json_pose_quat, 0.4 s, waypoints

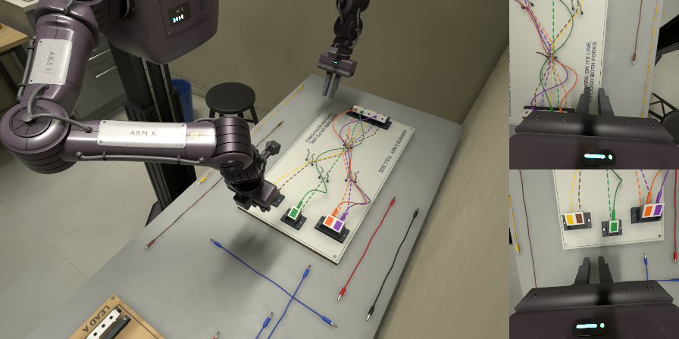R 465 -181 126, 1 30 -95, 100 -2 0, 15. L 395 331 126, 0 -31 -95, -100 2 -1, 14. Base. Camera 735 -578 772, -39 55 -74, 82 57 -1
{"right": {"position": [0.465, -0.181, 0.126], "rotation": [0.106, -0.705, -0.692, -0.110], "gripper": 0.015}, "left": {"position": [0.395, 0.331, 0.126], "rotation": [0.111, 0.691, -0.705, 0.112], "gripper": 0.014}, "base": [0.000, 0.000, 0.000]}

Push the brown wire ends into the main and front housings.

{"right": {"position": [0.344, -0.286, 0.112], "rotation": [0.047, -0.716, -0.695, -0.050]}, "left": {"position": [0.326, 0.269, 0.113], "rotation": [0.050, 0.694, -0.717, 0.048]}}
